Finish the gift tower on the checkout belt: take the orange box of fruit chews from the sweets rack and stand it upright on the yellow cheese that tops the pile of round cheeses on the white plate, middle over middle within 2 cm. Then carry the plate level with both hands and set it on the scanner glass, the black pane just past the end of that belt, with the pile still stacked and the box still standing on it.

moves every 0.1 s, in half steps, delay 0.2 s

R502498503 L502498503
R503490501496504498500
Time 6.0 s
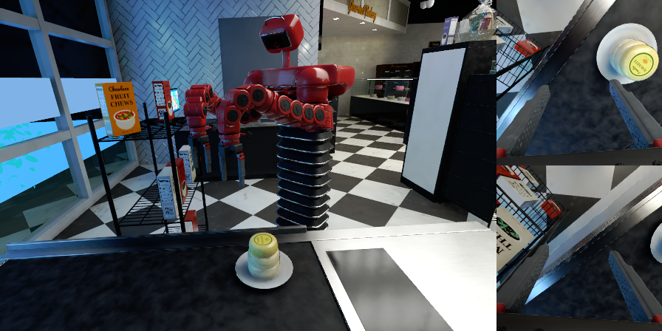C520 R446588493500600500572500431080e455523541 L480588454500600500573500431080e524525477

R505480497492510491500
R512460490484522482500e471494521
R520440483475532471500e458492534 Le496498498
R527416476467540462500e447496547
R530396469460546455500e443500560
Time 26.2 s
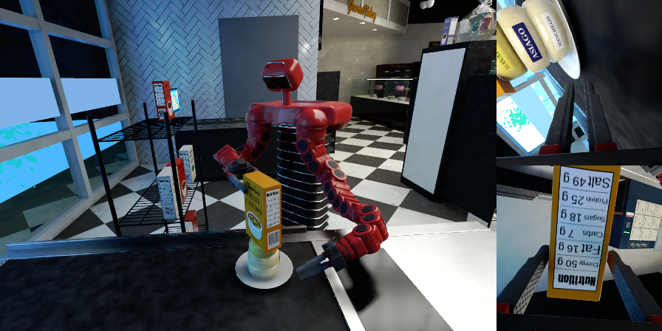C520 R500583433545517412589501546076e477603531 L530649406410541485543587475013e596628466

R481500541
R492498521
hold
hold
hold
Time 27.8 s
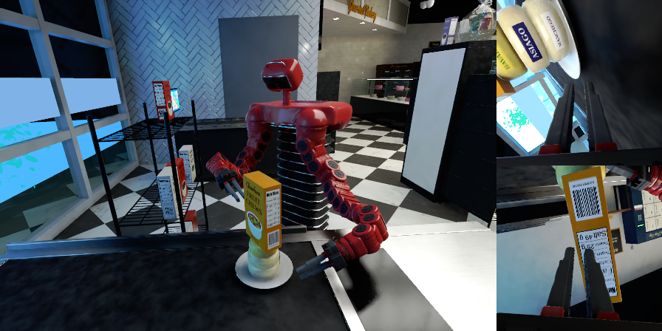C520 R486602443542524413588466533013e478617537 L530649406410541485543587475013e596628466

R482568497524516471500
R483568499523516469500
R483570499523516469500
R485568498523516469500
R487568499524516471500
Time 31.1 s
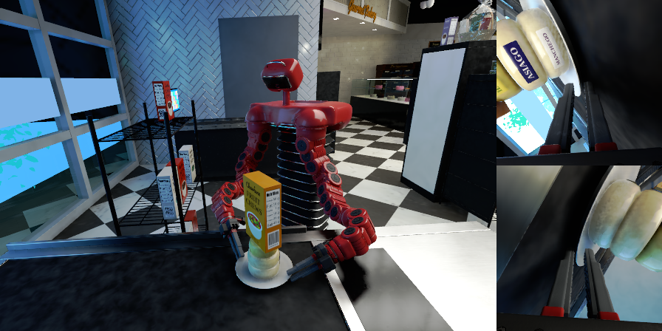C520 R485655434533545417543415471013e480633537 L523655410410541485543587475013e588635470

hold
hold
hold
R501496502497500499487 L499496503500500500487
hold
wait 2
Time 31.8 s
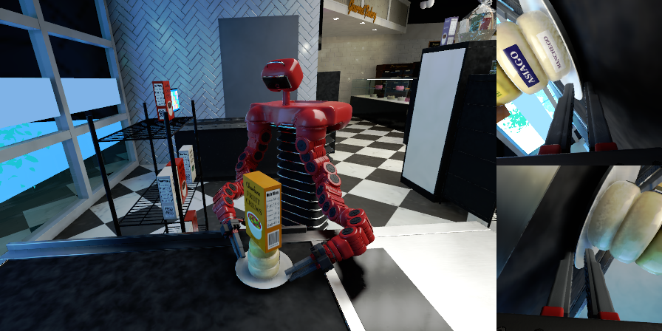C520 R485655434532545417543415471013e481633537 L522655411410541485544587475007e587635470

hold
L497490507
R505488504 L497488507
R505484504 L497484507
R504478502 L496478505
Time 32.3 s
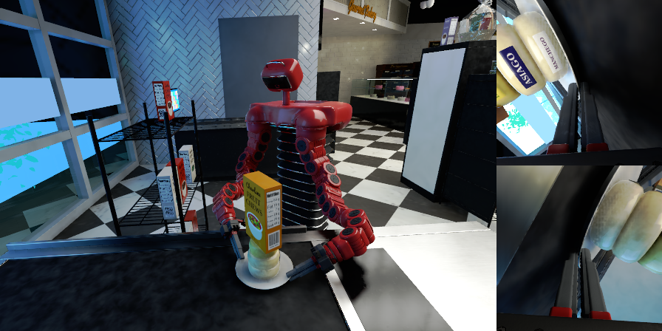C520 R485655434532545417543415470003e481633537 L523655410410541485544586475003e587635470

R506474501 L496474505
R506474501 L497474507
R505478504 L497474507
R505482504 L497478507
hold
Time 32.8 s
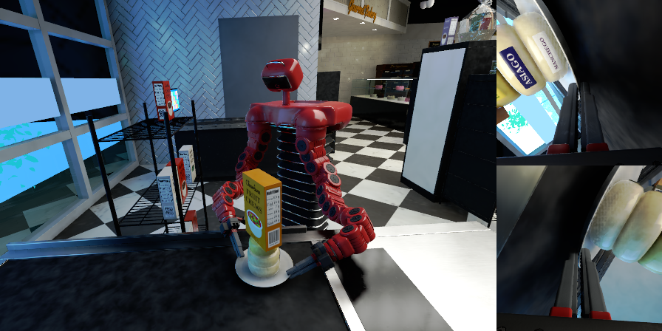C520 R485652434532545417543415470003e481632537 L523652410410542484544586475003e587634470

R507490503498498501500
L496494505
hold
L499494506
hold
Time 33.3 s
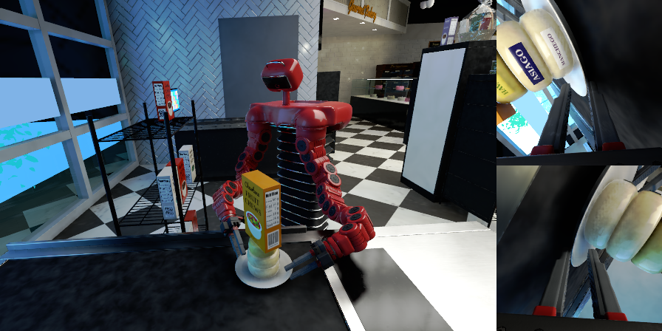C520 R485652433532546417544415470028e481631536 L522652410410542485544586475028e586634470

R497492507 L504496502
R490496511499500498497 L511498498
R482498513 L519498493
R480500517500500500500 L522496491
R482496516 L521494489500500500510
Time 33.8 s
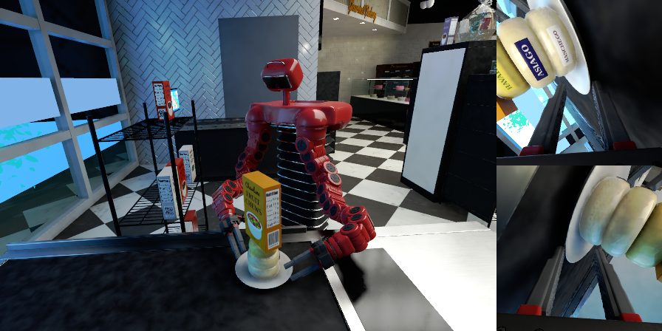C520 R484651435532545417543415471028e480631537 L523652410410541485543587475023e588633469

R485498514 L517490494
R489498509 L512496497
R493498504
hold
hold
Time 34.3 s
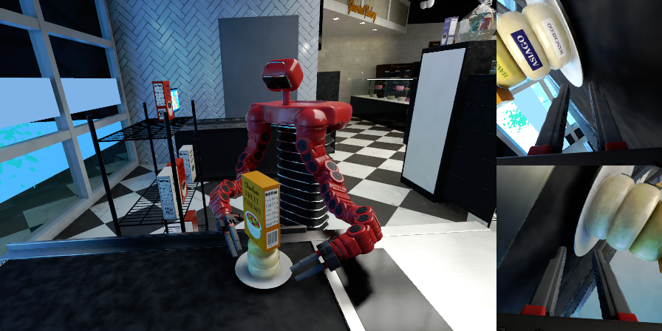C520 R481651437532545417544415471034e479632538 L527651408410541485543587475033e592631467

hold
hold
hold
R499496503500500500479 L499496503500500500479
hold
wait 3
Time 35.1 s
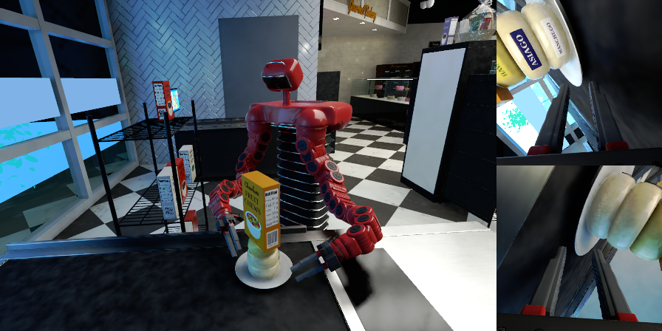C520 R480651437532545417544415471022e479632538 L527651408410541485543587476012e592631467

hold
R501502502 L499500503
R501508502 L499508503
R504512500 L494512506
R511512495 L485512510
R518510491 L480508513
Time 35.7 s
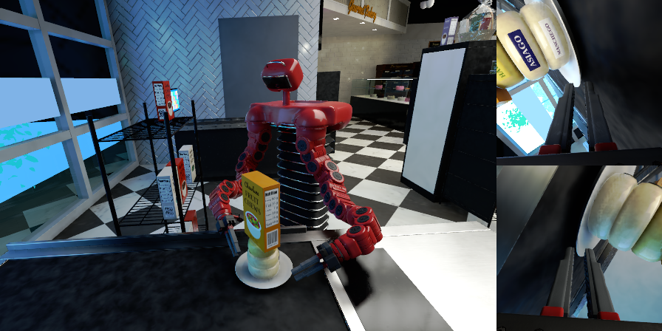C520 R481653436532545417544415471013e479633538 L527653408410541485543587476012e592632468

R518506491 L480506513
R516504492 L484504512
R513500494 L486502511
R510498496 L489500509
hold
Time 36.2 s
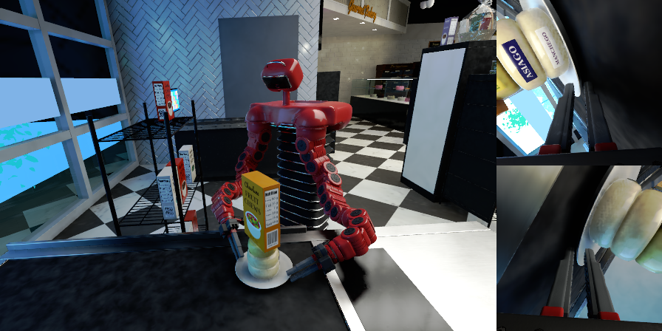C520 R484655434533545417543415471013e480633537 L523655410410541485543587476012e588635470

hold
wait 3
R501496502498500501487 L499498503499500498488
hold
hold
R504492502499500498500 L496492505499500503500
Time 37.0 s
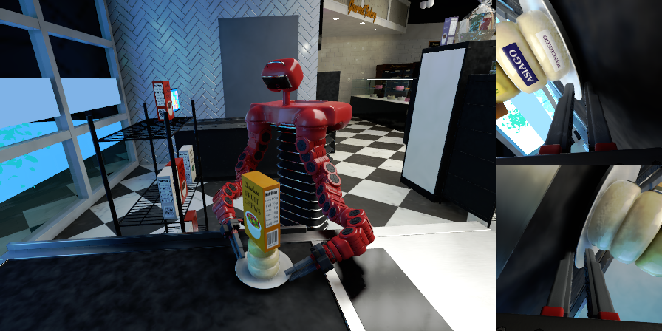C520 R484655434532545417544415471004e480633537 L522655411410541485544586475011e587635470

R505488504 L496488505
R505484504 L496484505
R505478504 L496478505
R506474501 L498474504
R507474503 L499474506
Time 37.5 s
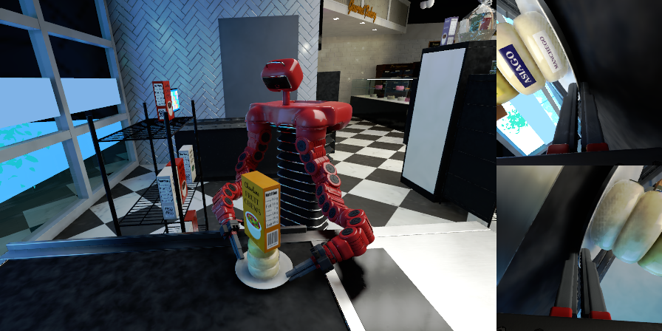C520 R484655434532546417543415470003e480633537 L522655410410542485544586475003e587635470

R505476504 L497478507
L496482505
L496482505
hold
hold
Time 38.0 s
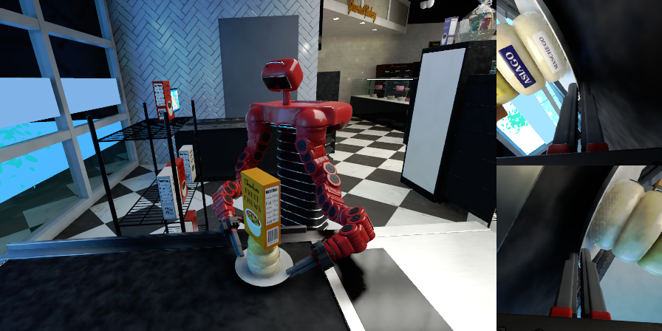C520 R484652434532546417543415470003e480631537 L522652410410542485544586475003e587634470

R505490504
hold
R509486504 L500486504
R514480503 L505480504499500503500
R524472501497498502500 L517474504
R535468499495496503500 L528468503498498504500
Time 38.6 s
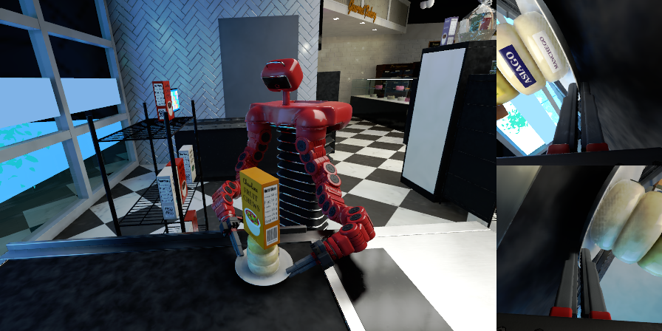C520 R485652434532546417543415470003e481631537 L523651410410542485544586475003e587633470

R550466497494494502500 L544466503498496504500
R564466493494492502500e534498486 L559468500498494504500
R579470490496492500500 L575472500499492503500
R591474487496490500500 L589476498499490503500
R599482485496488500500 L599482499499488503500
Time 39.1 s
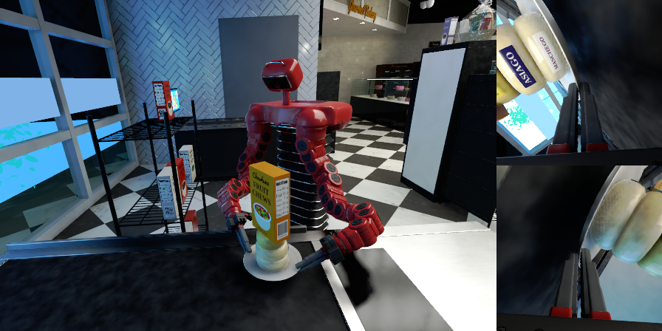C520 R495647432533545417545415473003e488630534 L534646410410540482544586475003e594632471

R602486485497486499500 L602486500499488503500
R605490486497484499500 L602488500499488503500
R605488486497484499500e526490477 L602490500499486503500
R606490485497484499500e523488473 L602490500498486501500
R606490485497486499500 L603490499498486501500
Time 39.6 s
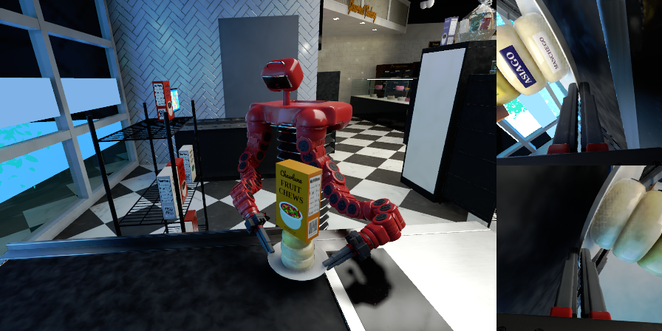C520 R516646427540544420548415477003e496628531 L557646410412540474546586479003e609632474

R607490487497484499500 L604490500499486503500
R607490487497484499500 L603490501499486503500
R607490489499484498500 L601490503499486503500
R608490488499486498500 L602490500498488501500
R608492488499486498500 L602490500498488501500
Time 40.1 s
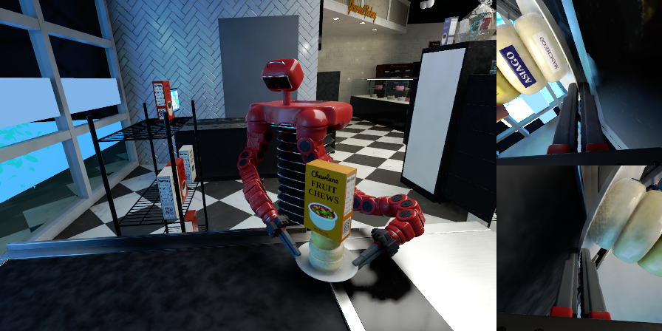C520 R538646422548544424550415482003e500622524 L581646409415540466547587484003e626630479

R606492488497484499500 L600492501499486503500
R602496490497484499500 L595498501499486503500
R595500492499486498500 L587500502498488501500
R581504494499490498500 L574504501498490501500e549466510
R566506496497492499500 L558508501498492501500e538470507
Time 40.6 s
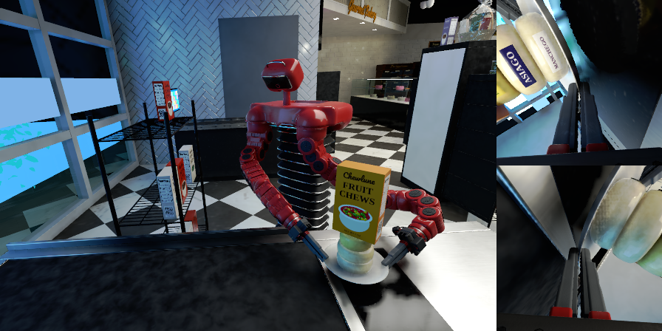C520 R560647418555544429551415487003e509615516 L604647408418540458549586487003e640624483

R551510499497492499500 L542510502498494501500e527476502
R537512503 L527512505e518484498
R524506504 L514506503e508488495
L505498504501498502500e506490494
L498492504e501492494
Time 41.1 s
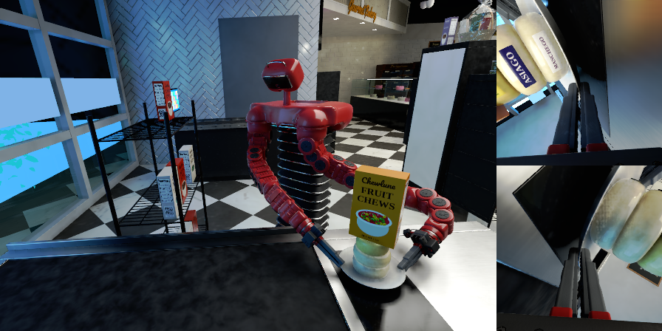C520 R570651416558544432552415489003e516616512 L614651408420539454549586489003e646620485

Le501492494
R505492508
L495490503
R505494508 L495492503
R508498509 L495496503
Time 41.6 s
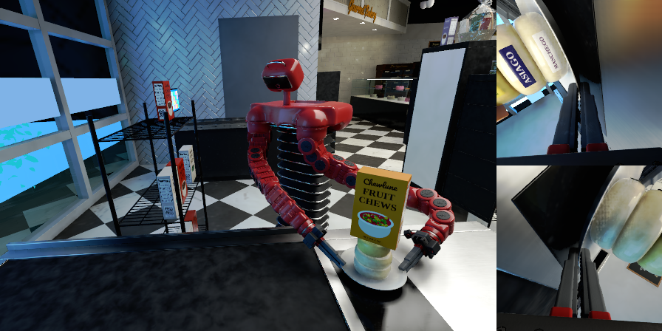C520 R570652416558544432552415489003e517616512 L614652408421540454549586490003e646620485

R508502509 L495500503
R508504509 L495502503
R505504508 L495502503
R505504508 L495502503
R506506510 L496504505
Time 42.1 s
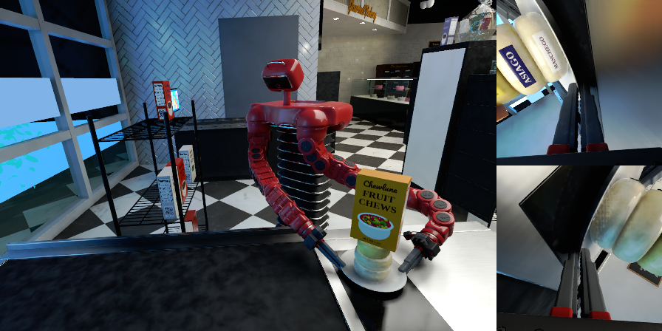C520 R570653416558544431552415489003e517618512 L614653408421540454549587490003e647620485

R499494506500500500500 L498492504500500500500
hold
hold
hold
hold
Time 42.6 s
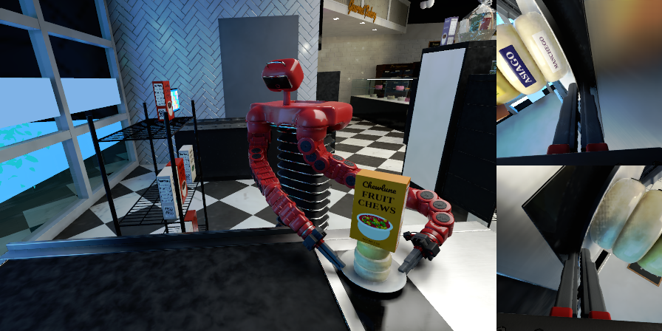C520 R570654416558544431552415489003e517618512 L614653408421539454549587490003e646621485

hold
R499494506500500500500 L500492504
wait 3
L500492504500500500500
hold
hold
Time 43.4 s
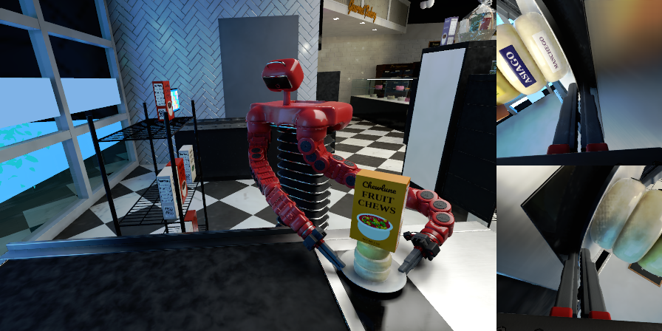C520 R570654416558545432551415488003e517617512 L614653408421540454549586489003e646620484

hold
R499496506500500500510 L499496506500500500510
hold
hold
hold
R499500506 L500500504
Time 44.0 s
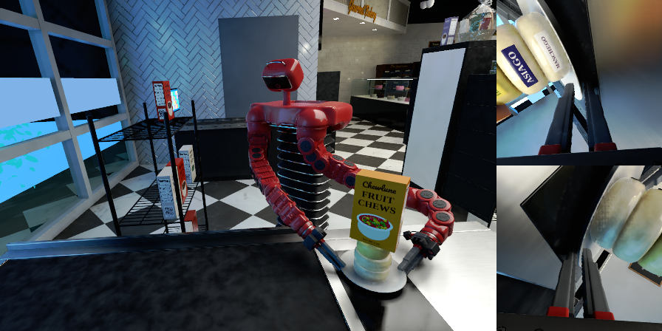C520 R570653416558544431551415488012e517617511 L614653408421540454550586489012e646620484

R493494507498500501500 L506496510501500502500
R485488510 L513492518
R472478513 L526484531e523488521
R470468516 L536472539e533472529
R469460515 L540460541e540456529
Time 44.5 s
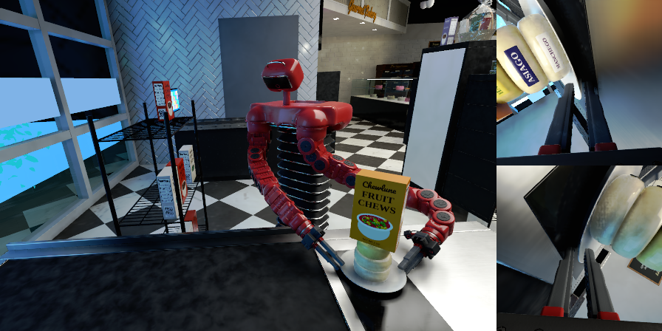C520 R568652417557544431552415489013e515617513 L616652410420539454549587490013e648620486

R473454510 L537454536e538442526
R481460507 L526458526e530446517
R488470507500498500500 L516470521e522452512
hold
hold
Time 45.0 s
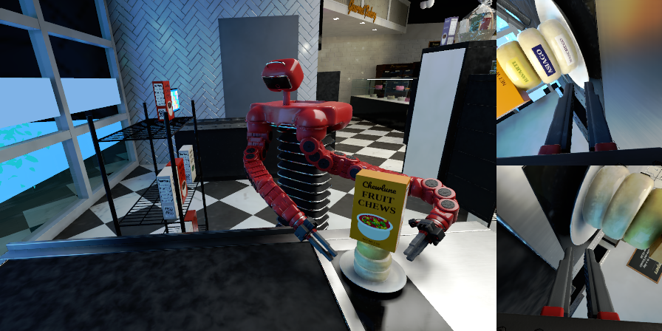C520 R562644418557544431552415489013e510615514 L623644417420539454549587490013e655610493

R499496503 L499496506
hold
hold
R494486506500500500540 L506486510500500500540
R485474507500500500540e496500500 L516474518500500500540
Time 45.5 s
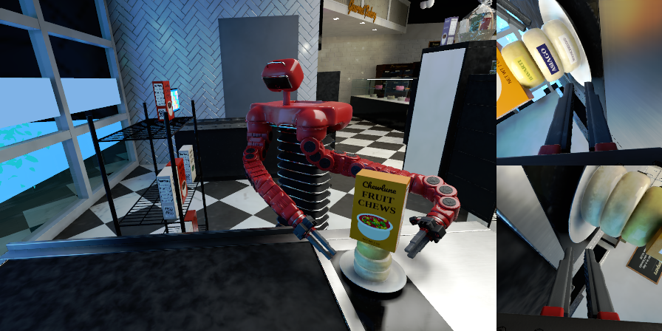C520 R562643418558544431552415489013e510614514 L624643418420539454549587490013e656609493

R473454510500500500540e488496503 L532454532500500500540e525462517
R466440514499500498540e482490505 L544440543500500500540e531430527
R461430513497500499540 L551430551498500501540
R459430514500498500527e481482503 L551430551498500501530e534430531
R468444513500498500500e476474496 L541442543e524450523
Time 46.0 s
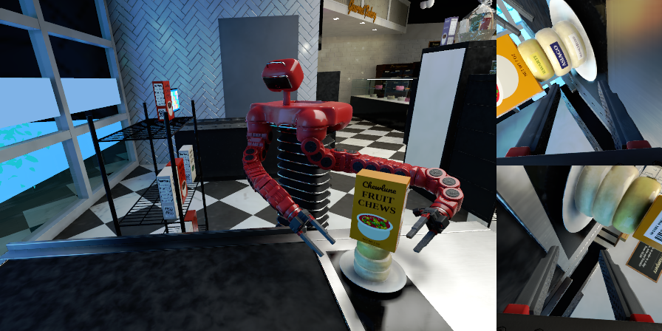C520 R556634420557544431552415489067e507613516 L631634424421539454549587490064e661599499

R478458509 L528458530500502500500e517468513
L513476518e509484504
R493486504 L504488510e503494498
Le500500496
R500496504 L499498503
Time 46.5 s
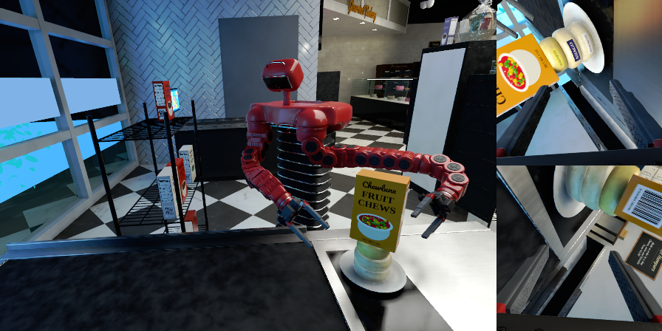C520 R551626421558544431552415489080e503610516 L637626430420539454549587490080e665591503

hold
hold
hold
hold
hold
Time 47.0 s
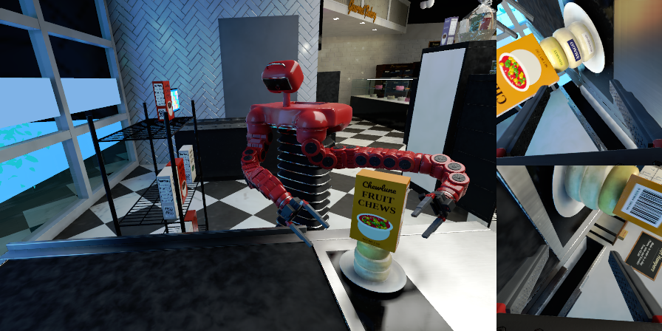C520 R551626421558544431552415489080e503610516 L637626430420539454549587489080e665591502

hold
hold
hold
hold
hold
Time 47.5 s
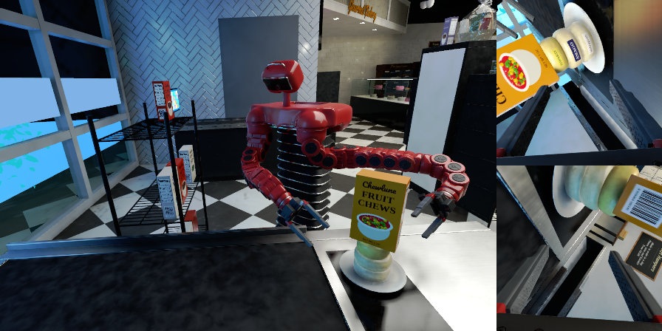C520 R551626421558544431552415489080e503610516 L637626430420539454549587489080e665591502

done
